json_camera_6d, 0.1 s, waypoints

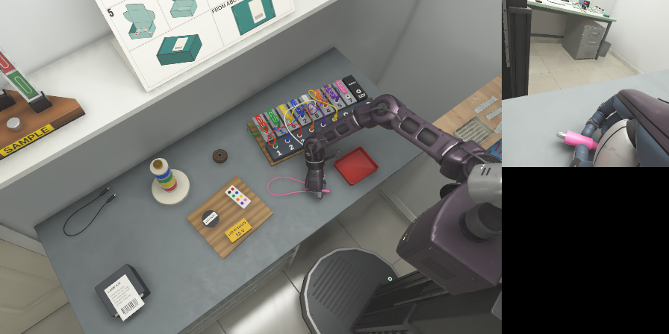R 262 91 1334, 37 49 79, -31 87 -40, 3, tips 15 27 90, 16 48 92, 5 37 53, -8 35 48, -18 34 44. Base. Camera 1261, -2 -42 -91
{"arm": {"position": [0.262, 0.091, 1.334], "rotation": [0.876, 0.093, -0.473, -0.306, 0.865, -0.397], "gripper": 0.003, "thumb": [0.015, 0.027, 0.090], "index": [0.016, 0.048, 0.092], "middle": [0.005, 0.037, 0.053], "ring": [-0.008, 0.035, 0.048], "little": [-0.018, 0.034, 0.044]}, "base": [0.000, 0.000, 0.000]}

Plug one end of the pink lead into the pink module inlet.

{"arm": {"position": [0.262, 0.086, 1.324], "rotation": [0.879, 0.089, -0.469, -0.300, 0.867, -0.397], "gripper": 0.000, "thumb": [0.016, 0.036, 0.086], "index": [0.018, 0.040, 0.087], "middle": [0.005, 0.037, 0.054], "ring": [-0.008, 0.035, 0.048], "little": [-0.018, 0.034, 0.044]}, "base": [0.000, 0.000, 0.001]}
